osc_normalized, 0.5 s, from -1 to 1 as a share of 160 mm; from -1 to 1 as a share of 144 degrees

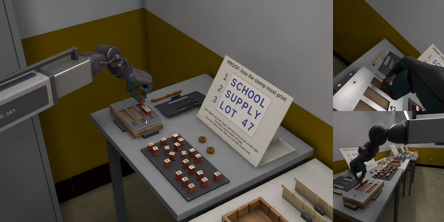R 697 296 81, 0 0 -100, 99 12 0, 0, tips 16 37 121, 16 63 122, 7 33 70, -8 29 64, -17 31 57. Base. Camera 237 -1026 963, 32 76 -56, 91 -41 -4

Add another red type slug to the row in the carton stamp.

[0.001, 0.001, -0.079, 0.000, 0.000, 0.000, 1.00, 0.000, 0.000, 0.000, 0.000, 0.000, 0.000, 0.000, 0.000, 0.000, 0.000, 0.000, 0.000, 0.000, 0.000, 0.000, 0.000, 0.000, 0.000]
